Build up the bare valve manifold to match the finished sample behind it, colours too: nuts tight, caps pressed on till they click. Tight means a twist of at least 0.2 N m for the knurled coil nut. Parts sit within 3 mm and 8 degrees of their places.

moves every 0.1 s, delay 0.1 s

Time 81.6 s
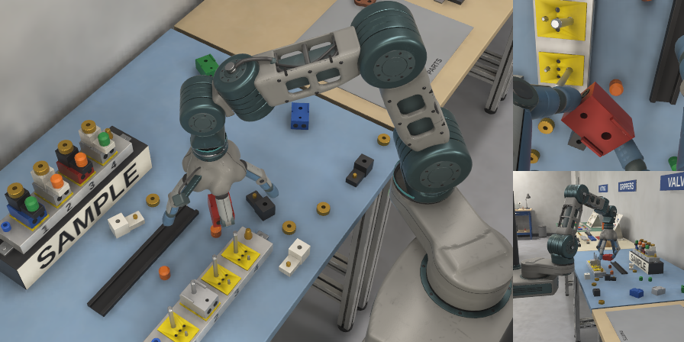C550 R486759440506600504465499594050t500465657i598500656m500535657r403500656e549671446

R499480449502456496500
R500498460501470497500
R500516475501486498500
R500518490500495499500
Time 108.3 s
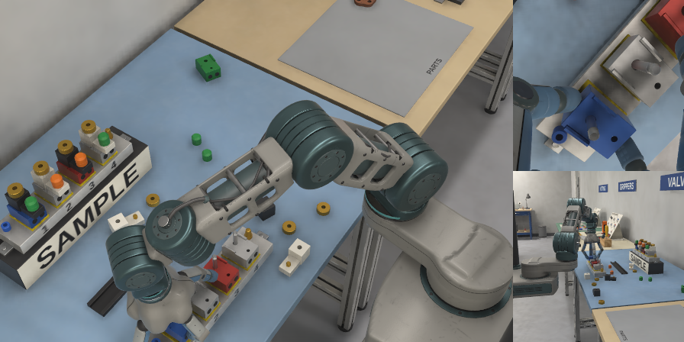C550 R468775392511598515580500440050t500465657i598500656m500535657r403500656e520688414

R500504500
Rt500510497m500484494
Rt500503499m500494498
Rt500499500m500501500
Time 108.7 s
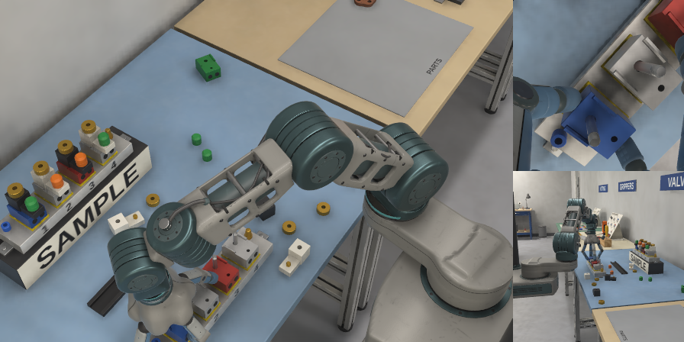C550 R468776392511598515580500440051t500465657i598500656m500535657r403500656e520688414

R500500500t500497500m500503500
Rt500496500m500504500
hold
Ri506500497r494500497
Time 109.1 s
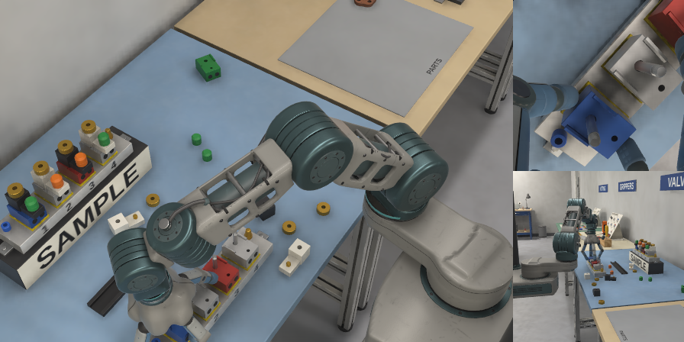C550 R468776392511598515580500440059t500461657i598500656m500539657r403500656e520688414

Rt500498500i516500491m500502500r485500492
Ri518500489r479500487
Ri517500489r481500487
Ri512500490m500501500r489500491
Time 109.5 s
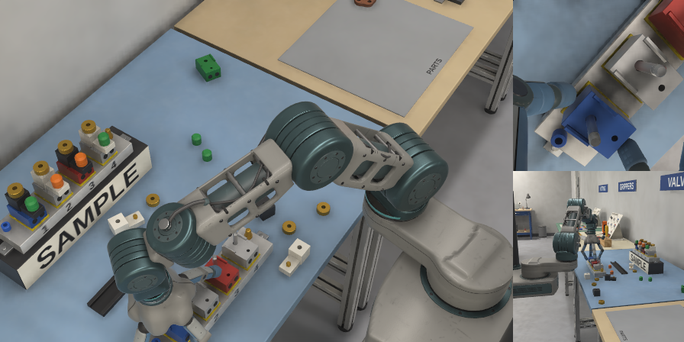C550 R468776392511598515580500440062t500459657i613500647m500540657r387500647e520688414

Ri508500493r492500493
Ri505500496
hold
Ri502500498
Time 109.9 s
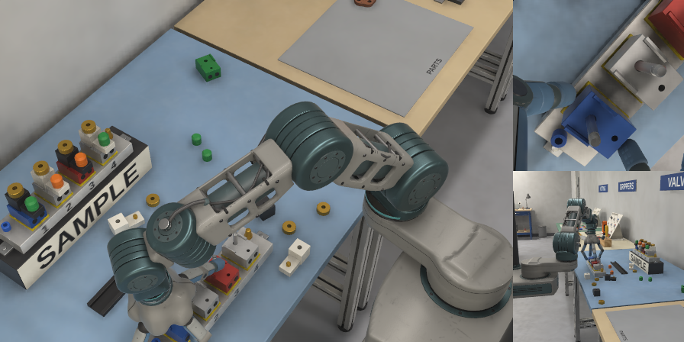C550 R468776392511598515580500440063t500459657i623500639m500541657r377500639e520688414

Rr499500499
R499500500
hold
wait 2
R500484501
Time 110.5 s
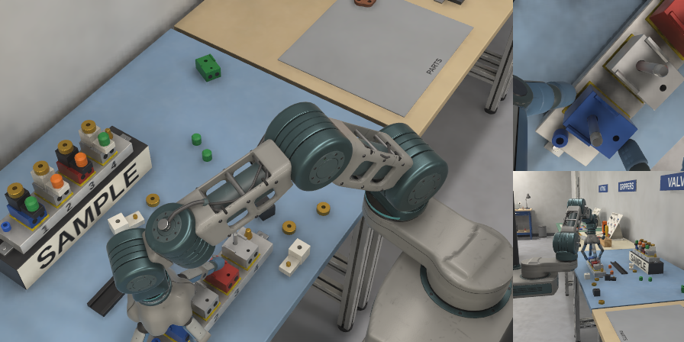C550 R467776392511598515580500440063t500459657i624500638m500541657r376500638e520689414

R498468504
R490465518
R482474533t500505500m500495500
R475488544t500511500m500489500
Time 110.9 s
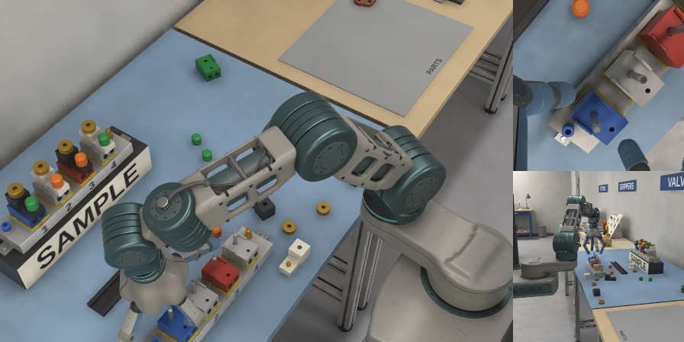C550 R464765397511598515580500440063t500459657i624500638m500541657r376500638e521685415

R473499548t500511500
R472504550500503501500t500511500m500489500
R472506551499507503500t500511500m500489500
R472505551496512506500t500511500m500489500e490514534
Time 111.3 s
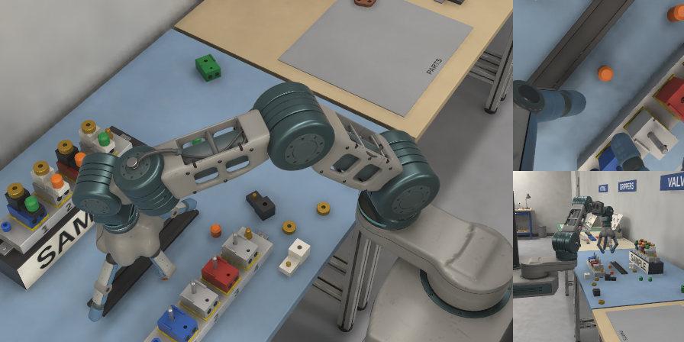C550 R453764418511599513578500438038t500472657i624500638m500529657r376500638e515685420

R472506551494517508500t500510500m500489500e494519543
R473509551493519508500t500503499i499500500m500495498r501500501
R475514547493518507500t500503500i500500499m500497500r499500500
R481521533495512505500t500503499i499500501m500495498r501500501
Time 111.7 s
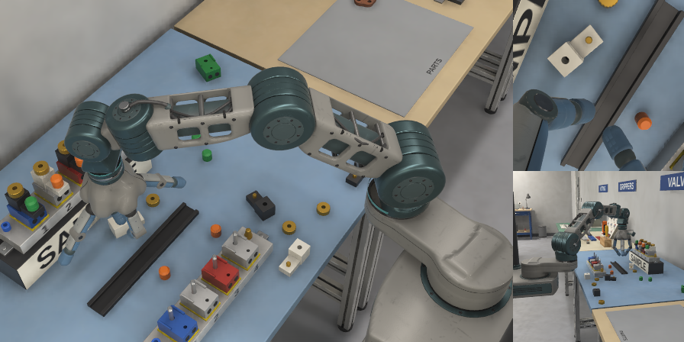C550 R441767439504600504561501421017t500482657i624500638m500518656r377500638e511692436

R489524520497506503500t500509496i497500503m500488494r505500505
R495517508t500501500i500500501m500499500r501500500
Rt500504498i497500503m500494497r503500502
Rt500497502i502500498m500504503r497500498
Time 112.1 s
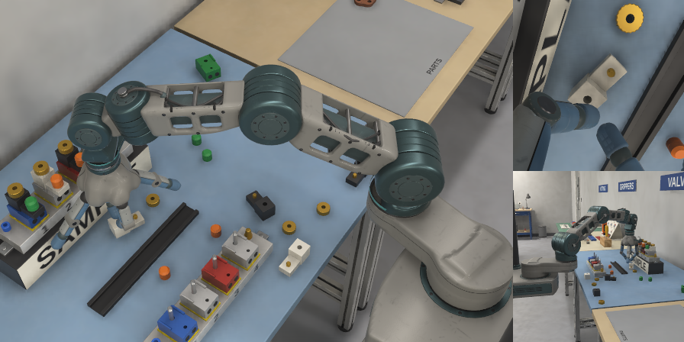C550 R437775447501600500554500416006t500487655i622500640m500512654r378500640e508699444

Rt500503499i499500501m500495498r501500501
Rt500495502i502500498m500506503r497500497
Rt500502499i500500499m500497499r501500500
R500504500t500496502i502500498m500505503r498500498
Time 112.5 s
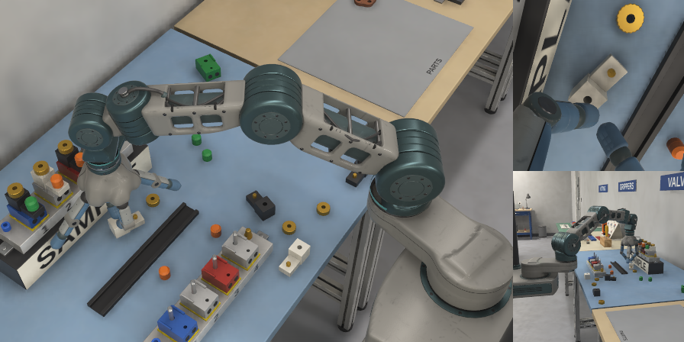C550 R437775447500600500554500416008t500486656i623500639m500513655r378500640e508698444

R500510500
R500513500
R500510500
R502505498
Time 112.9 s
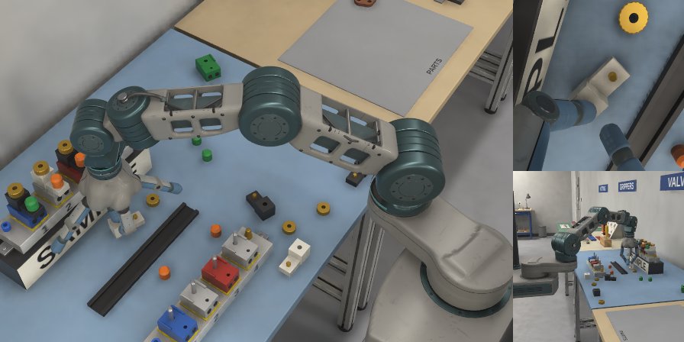C550 R437779447500600500554500416012t500485657i624500638m500516657r376500638e507700444

R507504495
R512504492t500499501
R516504490
R514504491
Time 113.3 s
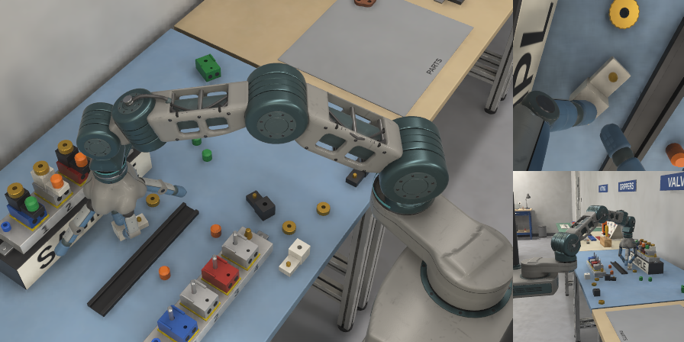C550 R440779444499600500554501416013t500484657i624500638m500516657r376500638e510698444

R508504495
R503502498t500499501
R502498499
R501496500
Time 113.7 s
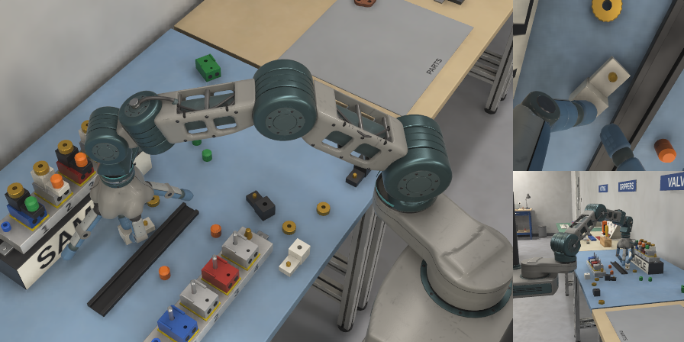C550 R442778443499600500554501416013t500484657i624500638m500516657r376500638e512695444

hold
R500498500
hold
hold
R497495505t500488500m500512501
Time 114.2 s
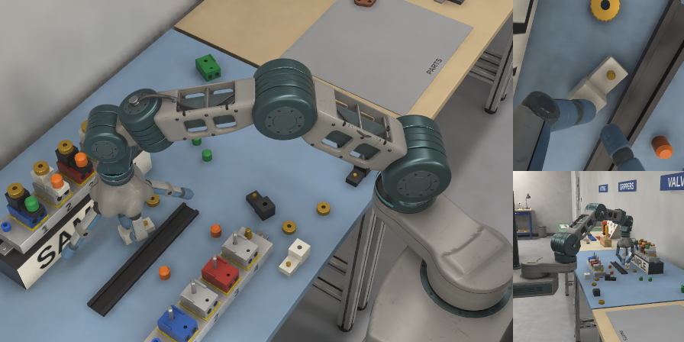C550 R442777442500600500554500416014t500483658i624500638m500516657r376500638e513695444

R495491510t500487500m500514501
R495492511500499500500m500512500
R495496509
R497499505
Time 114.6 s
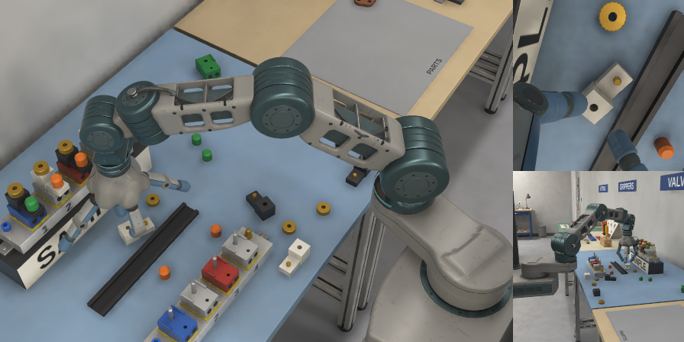C550 R441775446500600500555500416037t500472658i624500638m500527658r376500638e512695445

hold
hold
R501507499
R502514499
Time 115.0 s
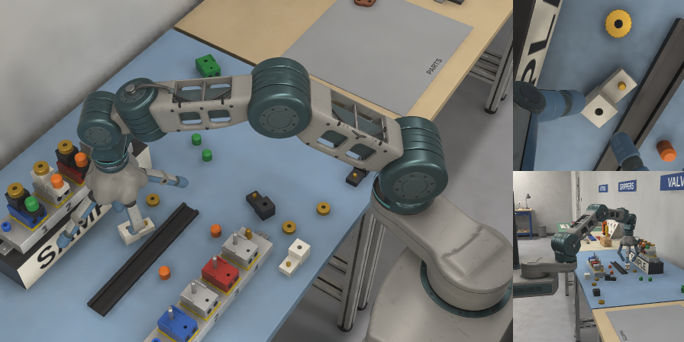C550 R440774447500600500555500417040t500470658i624500638m500530657r376500638e511696445

R501518499
R500516500
R500513500
R500508500
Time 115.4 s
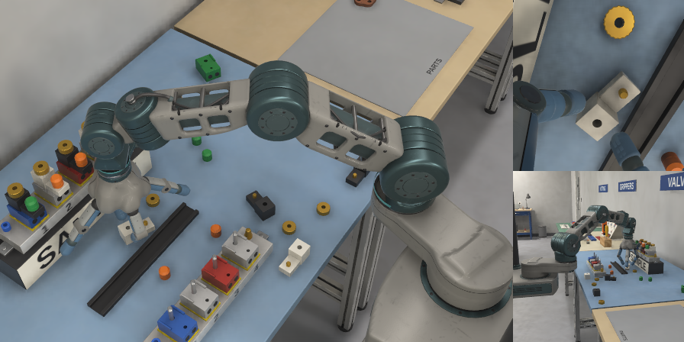C550 R440782447500600500555500416040t500470658i624500638m500530657r376500638e510698445

hold
hold
hold
Rt500513499m500488500
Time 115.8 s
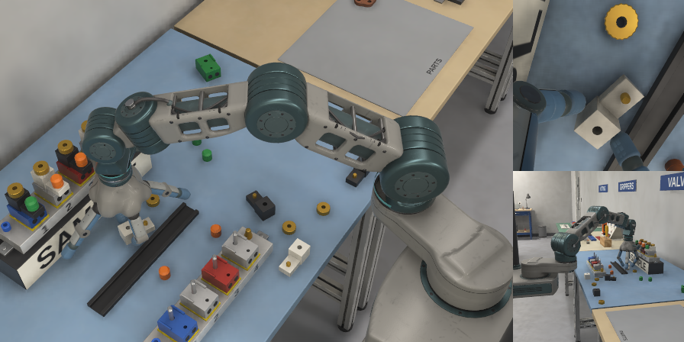C550 R440783447500600500555500416040t500470658i624500638m500530657r376500638e510698445

hold
Rt500509500m500488500
Rt500502499m500496498
Rt500507495i496500504m500488493r504500504
